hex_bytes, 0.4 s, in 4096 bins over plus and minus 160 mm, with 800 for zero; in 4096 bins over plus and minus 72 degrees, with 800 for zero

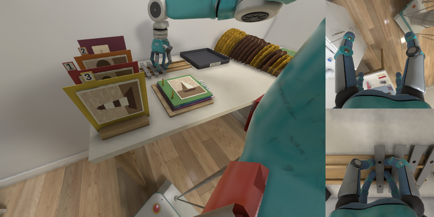R -9 248 524, 0 100 -1, -92 0 38, 29, tips 0 -21 123, 21 0 123, 0 22 122, -21 0 122. L -519 -99 -222, 0 100 -1, 71 1 71, 126, tips 0 73 123, 73 0 123, 0 -73 123, -73 0 123. Base. Head -45 46. Camera 248, 0 72 70, 100 0 0

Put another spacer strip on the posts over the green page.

8037F67C5800800800E42800800800800800800800800800800800800800800800800800800000800800800800800800800800800800800800800800800800800
